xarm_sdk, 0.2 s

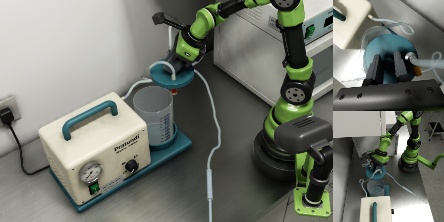R 329 -53 276, 54 2 -84, 3 -100 -1, 24. Camera 161 897 1048, 14 -70 -70, -99 -15 -4
arm.set_servo_cartesian([329.2, -52.8, 276.3, -179.5, -33.0, 1.3])
arm.set_gripper_position(218)

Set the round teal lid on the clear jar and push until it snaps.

arm.set_servo_cartesian([368.3, -21.0, 271.3, -180.0, -33.3, 10.1])
arm.set_gripper_position(0)
